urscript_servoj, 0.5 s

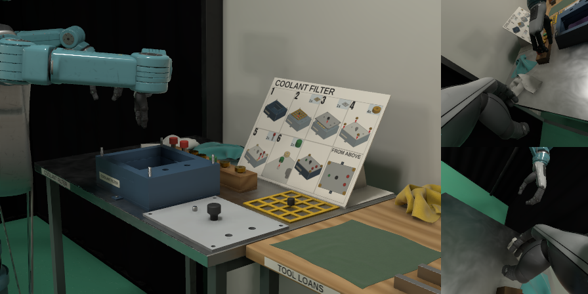R joints 92 36 -87 98 90 -54 -9, 512 -59 130, -1 0 -100, 36 93 0, 30, tips 15 24 124, 21 69 126, 4 69 125. L joints 94 58 -82 108 82 -59 11, 529 208 172, 0 0 -100, -76 65 0, 47, tips 15 -16 124, 21 -78 125, 4 -79 126. Torso joints 277. Base. Camera -447 -1663 511, 60 76 -24, 79 -62 0
servoj([1.6040, 0.6288, -1.5112, 1.7120, 1.5761, -0.9346, -0.1581]) # right
rq_move(175) # right
set_thumb([0.015, 0.024, 0.124]) # right
set_index([0.021, 0.069, 0.126]) # right
set_middle([0.004, 0.069, 0.125]) # right
servoj([1.6432, 1.0086, -1.4295, 1.8812, 1.4383, -1.0213, 0.1910]) # left
rq_move(130) # left
set_thumb([0.015, -0.016, 0.124]) # left
set_index([0.021, -0.078, 0.125]) # left
set_middle([0.004, -0.079, 0.126]) # left
set_torso([0.277])
set_base([0.000, 0.000, 0.0000])

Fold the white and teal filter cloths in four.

servoj([1.5438, 0.2934, -1.5252, 1.3024, 1.4722, -0.8578, -0.1039]) # right
rq_move(130) # right
set_thumb([0.015, 0.016, 0.124]) # right
set_index([0.021, 0.079, 0.126]) # right
set_middle([0.004, 0.079, 0.125]) # right
servoj([1.6427, 1.0098, -1.4291, 1.8813, 1.4396, -1.0201, 0.1897]) # left
rq_move(129) # left
set_index([0.021, -0.077, 0.125]) # left
set_middle([0.004, -0.078, 0.126]) # left
set_base([0.000, 0.000, 0.0001])
